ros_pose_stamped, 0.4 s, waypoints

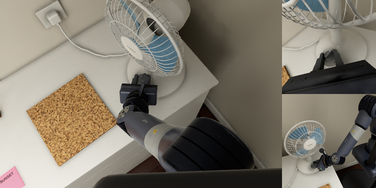R 76 564 56, 50 63 -59, 78 -62 0, 31. Camera -60 253 821, 12 33 -94, 83 -55 -8
pose: {position: {x: 0.0762, y: 0.5642, z: 0.0560}, orientation: {x: -0.804, y: -0.386, z: -0.407, w: 0.198}}
gripper: {position: 0.0307}

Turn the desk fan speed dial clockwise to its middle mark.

pose: {position: {x: 0.0760, y: 0.5658, z: 0.0565}, orientation: {x: -0.857, y: -0.267, z: -0.419, w: 0.135}}
gripper: {position: 0.0247}
